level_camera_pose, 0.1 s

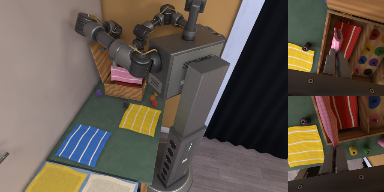R -1 707 1106, 0 100 0, 20 0 98, 4. L -177 707 1141, 0 100 0, 19 0 98, 5. Base. Camera 969, 4 65 76, 100 -6 0
R500677526500600500520500598004 L456677535500600500519500598005 B500500500

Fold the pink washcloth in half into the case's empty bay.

R500677527500600500520500598001 L456677535500600500519500598007
